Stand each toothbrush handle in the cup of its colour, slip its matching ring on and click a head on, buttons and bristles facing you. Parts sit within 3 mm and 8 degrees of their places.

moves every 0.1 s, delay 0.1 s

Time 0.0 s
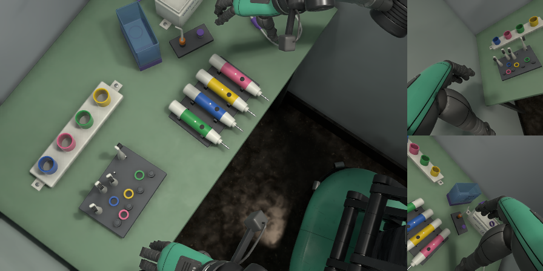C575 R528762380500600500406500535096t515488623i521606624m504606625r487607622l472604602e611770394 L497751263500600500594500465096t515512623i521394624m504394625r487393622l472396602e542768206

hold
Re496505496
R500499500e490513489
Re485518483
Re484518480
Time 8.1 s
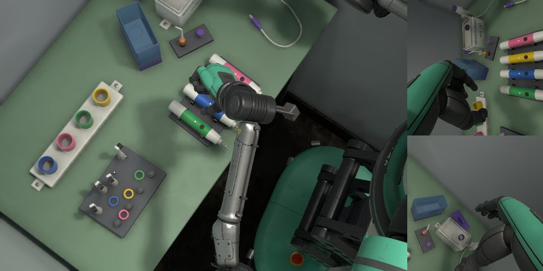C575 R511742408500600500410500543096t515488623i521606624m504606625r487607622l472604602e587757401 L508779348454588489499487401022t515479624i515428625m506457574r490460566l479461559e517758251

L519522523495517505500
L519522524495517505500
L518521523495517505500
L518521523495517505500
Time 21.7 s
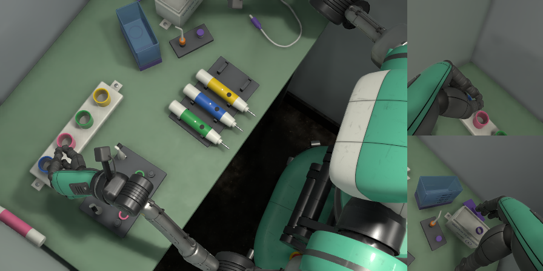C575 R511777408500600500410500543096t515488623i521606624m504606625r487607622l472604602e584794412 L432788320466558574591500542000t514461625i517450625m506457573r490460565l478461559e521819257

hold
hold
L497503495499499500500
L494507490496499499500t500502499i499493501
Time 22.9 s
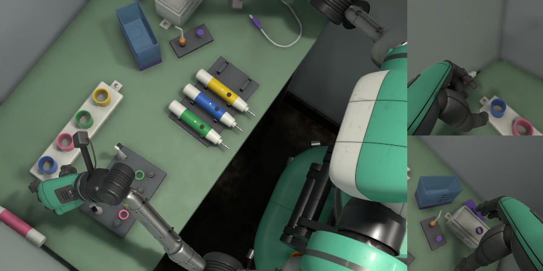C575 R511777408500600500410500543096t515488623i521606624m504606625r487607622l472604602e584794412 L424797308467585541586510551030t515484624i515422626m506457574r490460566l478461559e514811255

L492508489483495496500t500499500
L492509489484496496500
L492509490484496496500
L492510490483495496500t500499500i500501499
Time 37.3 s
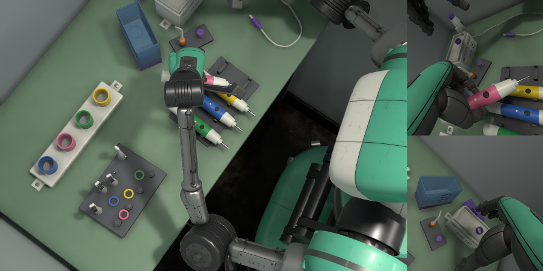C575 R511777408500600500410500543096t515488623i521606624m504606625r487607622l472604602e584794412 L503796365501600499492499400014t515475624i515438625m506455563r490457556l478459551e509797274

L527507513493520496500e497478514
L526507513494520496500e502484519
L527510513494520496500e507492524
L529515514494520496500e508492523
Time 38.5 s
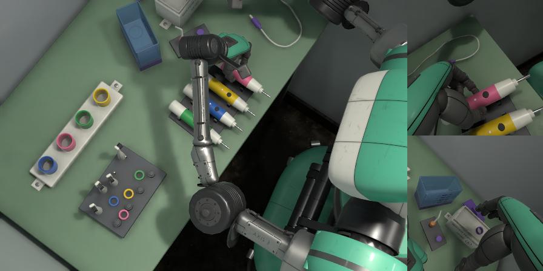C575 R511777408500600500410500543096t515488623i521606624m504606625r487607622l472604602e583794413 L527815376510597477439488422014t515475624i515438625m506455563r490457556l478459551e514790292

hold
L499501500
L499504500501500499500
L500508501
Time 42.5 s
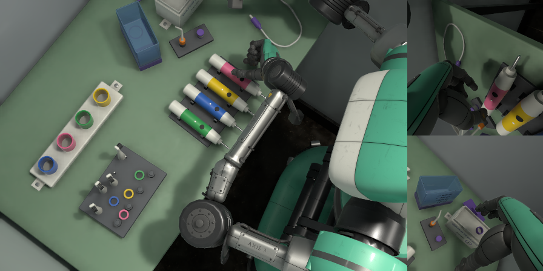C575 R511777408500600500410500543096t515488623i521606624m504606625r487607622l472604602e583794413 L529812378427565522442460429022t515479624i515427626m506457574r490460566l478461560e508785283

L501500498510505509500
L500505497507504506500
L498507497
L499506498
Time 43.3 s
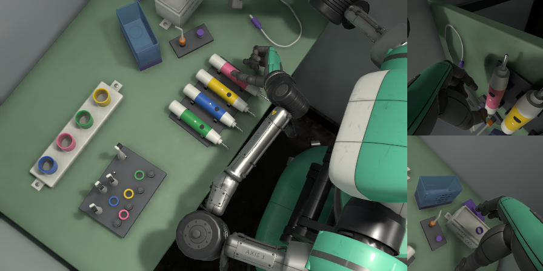C575 R511777408500600500410500543096t515488623i521606624m504606625r487607622l472604602e583794413 L529814378423554534442463428022t515479624i515427626m506457574r490460566l478461560e506787277

L496508496
L496512495501500500500
L496514495
L497513496
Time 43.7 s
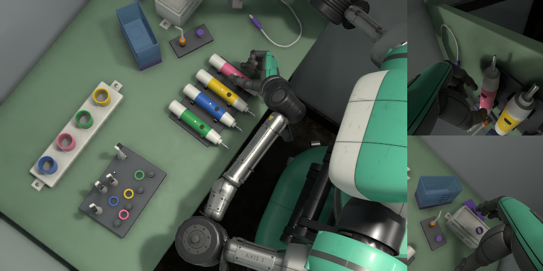C575 R511777408500600500410500543096t515488623i521606624m504606625r487607622l472604602e583794413 L527818376423553535442464427022t515479624i515427626m506457574r490460566l478461560e506789274

L498509497
L499505498
hold
hold
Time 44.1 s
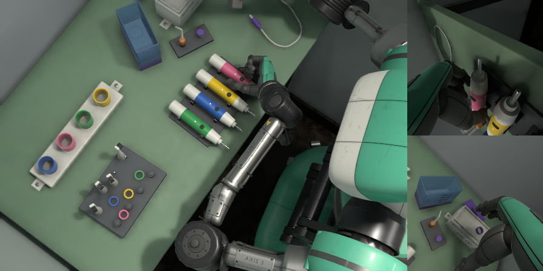C575 R511777408500600500410500543096t515488623i521606624m504606625r487607622l472604602e583794413 L527821375423553535442464427022t515479624i515427626m506457574r490460566l478461560e506791272

hold
Lt500496500i500506500
hold
Lt500496500i500506499
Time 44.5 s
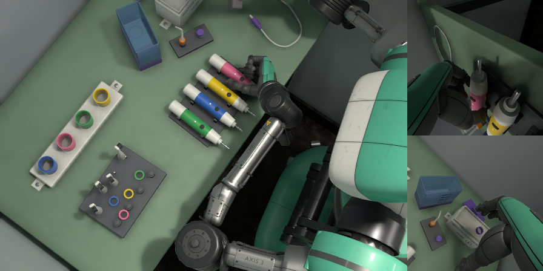C575 R511777408500600500410500543096t515488623i521606624m504606625r487607622l472604602e583794413 L527821375423553535442464427019t515477624i515430626m506457574r490460566l478461560e506791272

Lt500497500i500506499
Lt500497500i500501500
Lt500497500
Lt500499500i500499500
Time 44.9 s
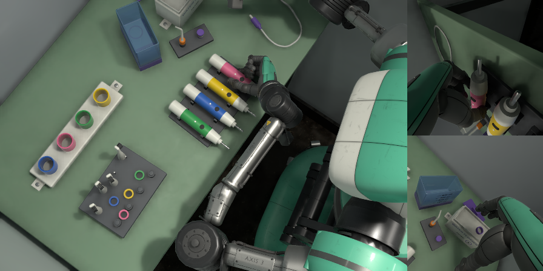C575 R511777408500600500410500543096t515488623i521606624m504606625r487607622l472604602e583794413 L527821375423553535442464427014t515473624i515433626m506457574r490460566l478461560e506791272

Lt500496499i500506498r500500499
Lt500491498i501512497m500500497r500500497l501500497
Lt501487497i502516496
L501496501m500500497r500500497
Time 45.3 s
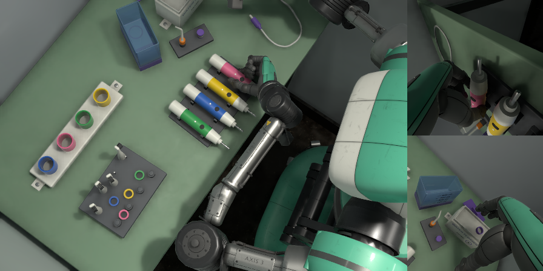C575 R511777408500600500410500543096t515488623i521606624m504606625r487607622l472604602e583794413 L527821375423553535442464427012t515472624i515434625m506457572r490460564l479461558e506791272

L503489503m500500497r500500497l501500497
L502479503501500500500t501487496m500500497r500500497
L499470502501499499500t500487496m500500497r500500497e497484504
L494462498504495497500m500500497r500500497l500500498
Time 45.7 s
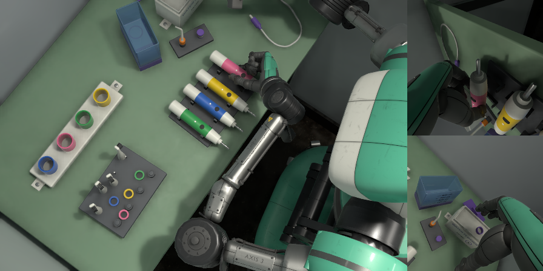C575 R511777408500600500410500543096t515488623i521606624m504606625r487607622l472604602e583794413 L527815376423554535442464427011t516472624i516435625m506456569r490460561l479461555e506789273

L487457494508490494500
L484460491510486491500m500500497r500499498l500499498
L485466491511484490500
L487470493512484490500
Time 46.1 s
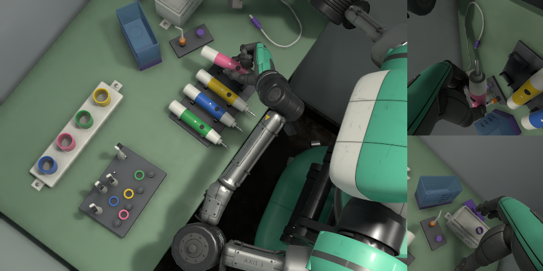C575 R511777408500600500410500543096t515488623i521606624m504606625r487607622l472604602e584794412 L522798373424558529452479415011t516472624i515435625m507456565r491460558l479460553e504784272

L486472493512484490500m500499498r499499499l500499499
L485474492512484489500
L485476491512484490500
L483477490511484490500r500499499l500499499
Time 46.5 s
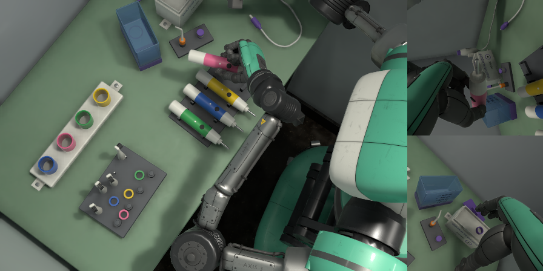C575 R511777408500600500410500543096t515488623i521606624m504606625r487607622l472604602e584794412 L516787370428565523472502404012t516472624i515435625m507456563r490459557l479459552e504785269

L481479489511484490500e498499493
L479481488512484490500
L478483487512484490500
L478486486511484490500
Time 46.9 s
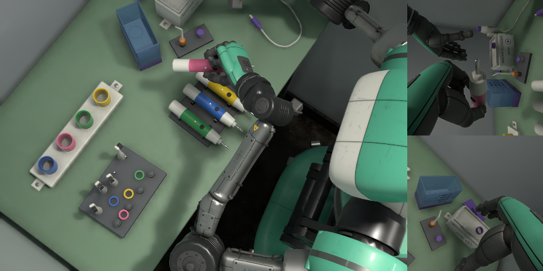C575 R511777408500600500410500543096t515488623i521606624m504606625r487607622l472604602e584794412 L508779365434573518497522402012t516472624i515435625m507455563r490458556l478458551e503786266

L476487486511484490500
L476489485512484490500
L475492485512484490500
L475494484512484490500
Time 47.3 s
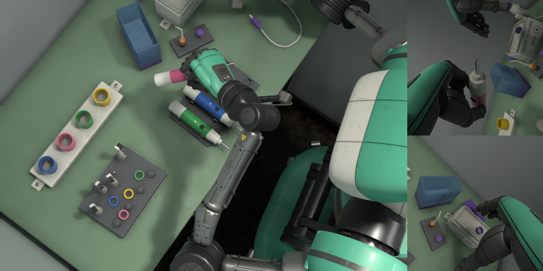C575 R511777408500600500410500543096t515488623i521606624m504606625r487607622l472604602e584794412 L496774357443580517528538412012t515472624i515435625m507455563r490458556l478458551e504789261

L475495484511484490500
L475496484511484490500
L474497485512484490500e501505491
L474499484512484490500
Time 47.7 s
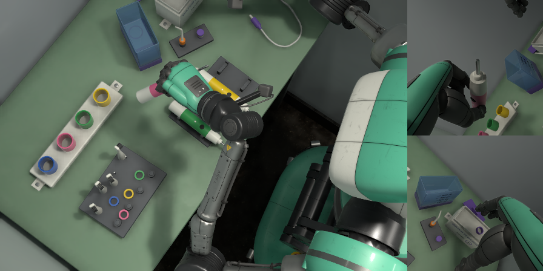C575 R511777408500600500410500543096t515488623i521606624m504606625r487607622l472604602e584794412 L485773351452586519554546430012t515472624i515435625m507455563r490458556l478458551e504792257

L474499484511484490500
L474498484511484490500
L475498484511484490500
L475499483512484490500
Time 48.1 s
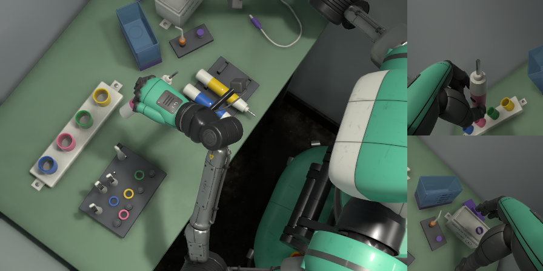C575 R511777408500600500410500543096t515488623i521606624m504606625r487607622l472604602e584794412 L475773345459588523573546450012t515472624i515435625m507455563r490458556l478458551e505795255

L475500484512484490500
L475501484511484490500
L475501484511484490500
L475501483512484490500e501502498
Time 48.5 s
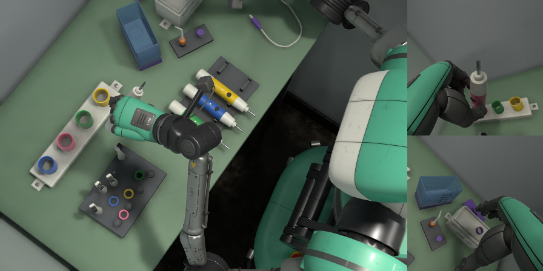C575 R511777408500600500410500543096t515488623i521606624m504606625r487607622l472604602e584794412 L464773338467590530589540477012t515472624i515435625m507455563r490458556l478458551e506797255

L475502483512484490500
L475503483511484490500
L475504484511484490500
L475505484511484490500t503486497r500499499
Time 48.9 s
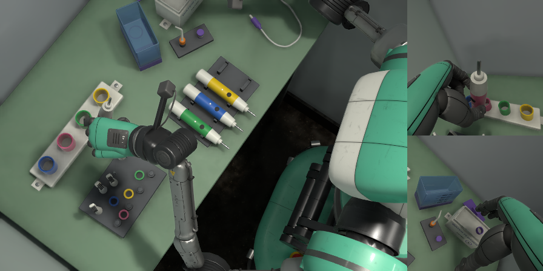C575 R511777408500600500410500543096t515488623i521606624m504606625r487607622l472604602e584794412 L452775330473588540596525509012t515472624i515435625m507455563r490458556l478458551e507799255

L476507484512484489500
L475510484512484490500
L473514482511485491500
L473517484508488492500
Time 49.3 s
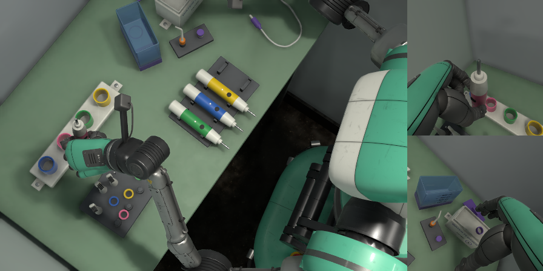C575 R511777408500600500410500543096t515488623i521606624m504606625r487607622l472604602e584794412 L442779324476584548594508532012t516472624i515435625m507455563r490457556l478458551e508801256

L475517488505492495500
L482516494503495498500
L490513501
L496508504
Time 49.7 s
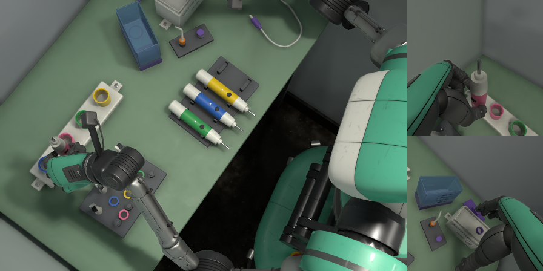C575 R510777408500600500410500543096t515488623i521606624m504606625r487607622l472604602e584794412 L433786320477582552591499542012t516472624i515435625m507455563r490457556l478458551e509803256

L499502503500500500500
hold
hold
L501499499
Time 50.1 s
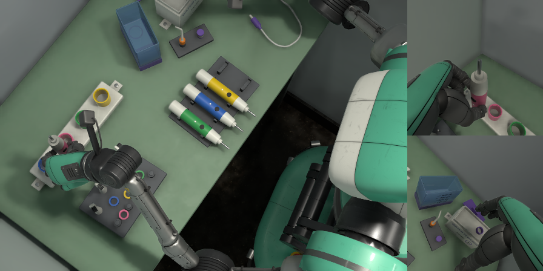C575 R511777408500600500410500543096t515488623i521606624m504606625r487607622l472604602e584794412 L432788321477582552591499542012t516472624i515435625m507455563r490457556l478458551e509803256

L499502503t501487496e499498498
L496506509
L493511516500501501500
L491514521
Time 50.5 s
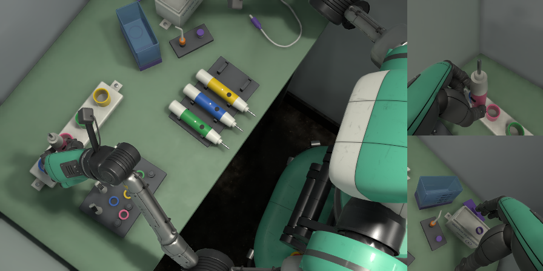C575 R511777408500600500410500543096t515488623i521606624m504606625r487607622l472604602e584794412 L431790324477582552591499542012t515472624i515435625m507455563r490457556l478458551e509803257

L491514520
L493511516500501501500
L496509511
L498506504500500500500
